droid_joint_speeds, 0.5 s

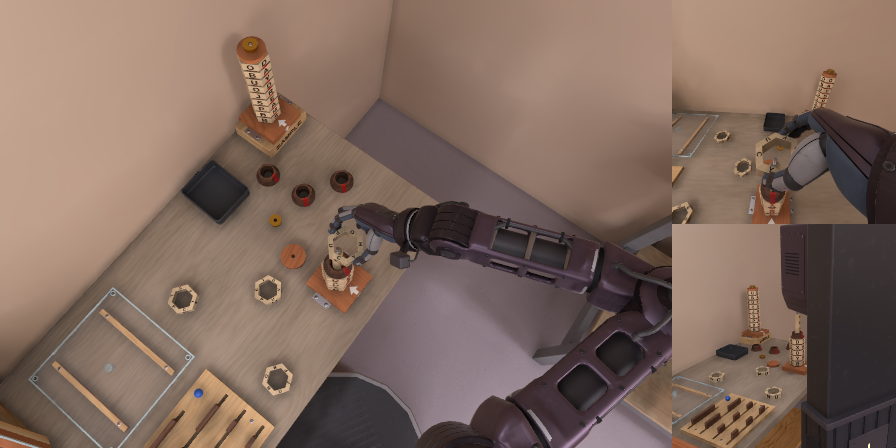R joints 98 83 -113 129 83 -29 47, 407 -172 311, -11 56 -82, 98 18 0, 53, tips 13 8 105, 20 74 105, 6 74 105, -8 36 47, -18 36 43. Torso joints 762. Base. Camera 210 -71 1083, 29 -12 -95, -38 -93 0

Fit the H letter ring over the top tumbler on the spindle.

[0.00, -0.02, 0.00, 0.00, -0.03, 0.00, 0.04, 0.52, 0.000, 0.000, 0.000, 0.000, 0.000, 0.000, 0.000, 0.000, 0.000, 0.000, 0.000, 0.000, 0.000, 0.000, 0.000, 0.000, 0.026, 0.032, -0.004]
